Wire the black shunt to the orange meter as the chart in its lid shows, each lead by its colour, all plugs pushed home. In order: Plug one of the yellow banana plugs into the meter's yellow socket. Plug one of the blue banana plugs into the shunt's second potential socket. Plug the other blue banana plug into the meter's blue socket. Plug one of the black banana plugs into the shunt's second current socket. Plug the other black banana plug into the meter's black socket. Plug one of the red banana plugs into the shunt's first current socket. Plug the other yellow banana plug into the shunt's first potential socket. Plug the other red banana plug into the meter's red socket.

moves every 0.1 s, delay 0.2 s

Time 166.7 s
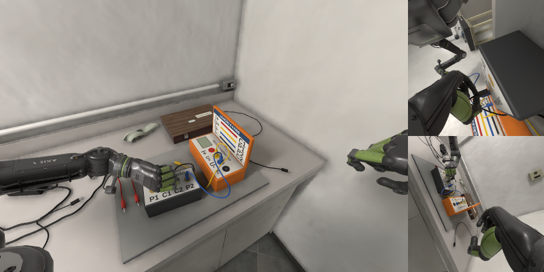C539 R577562297504587549421473555014t517527606i517568608m506544574r490540566l479539560e621589236 L478604332576535555440503580000t518464606i519444610m507456567r491460559l479460554e376558281

Lt499500500i500501500m500500502r501500501l500501501
Lt500502500i500498500m500500502
Lt500505501i500495500
Lt500508501i499490499m500500502r500500502l501500502
Lt500504500i499493498m500500504r499500503l501501502
Li499497499m500500505r499500504l501501503
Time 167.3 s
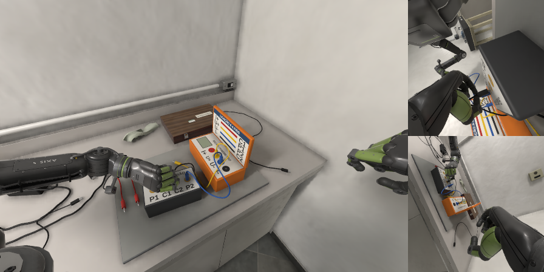C539 R577562297504587549421473555014t517527606i517568608m506544574r490540566l479539560e621589236 L478604332576535555440503580001t518466606i519442610m507456567r491460559l478460554e376558281

Lm500500505r499499503
L501498499i500501500r500499503l500500502
L504498500r500500502
L504498501t500495500i501506499m500500501r500500502l500500502
L502499500r500500502
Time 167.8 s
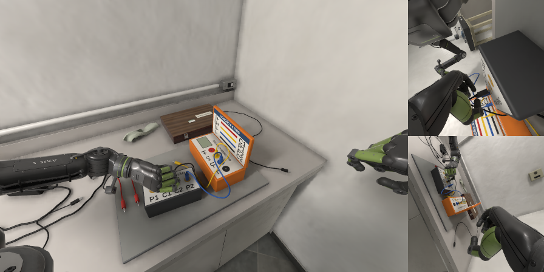C539 R577562297504587549421473555014t517527606i517568608m506544574r490540566l479539560e621589236 L478604332576535555440503580008t517470606i517435608m507457573r490460563l479461557e376558281

Li501505500
Li500505500
Li500505500
Lt500499500i501505500
Lt500497500i500503500
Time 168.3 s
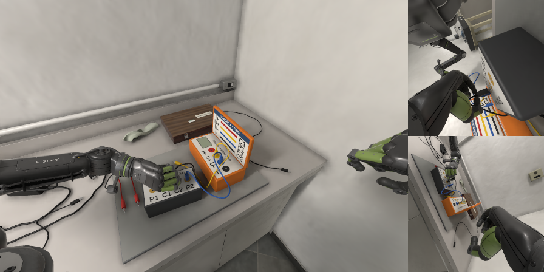C539 R577562297504587549421473555014t517527606i517568608m506544574r490540566l479539560e621589236 L479604333576535555440503580000t518465606i518442608m507457574r490460566l479461559e376558282

Lt500499499i500503498
Lt501492495i502508494m500500498r500500497l500499498
Lt502486491i503515490m500500497l501500497
Lt502484491i503516490m500500497r500500497l501500497
Lt502484491i502516490m500500497r500500497l501499497
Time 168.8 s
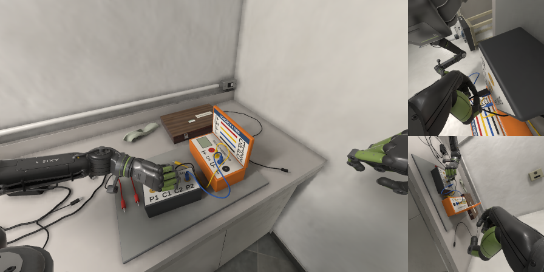C539 R577562297504587549421473555014t517527606i517568608m506544574r490540566l479539560e621589236 L479604333576535555440503580000t518464606i519446607m507457574r490460566l479461559e376558282

Lt502483490i503516489m500500497r500500497l501500497
L499499499t502483490m500500497r500500497l500500498
Lm500500497r500500497l500500498
Li504517489m500500497l500499498
Lm500500497r500499497
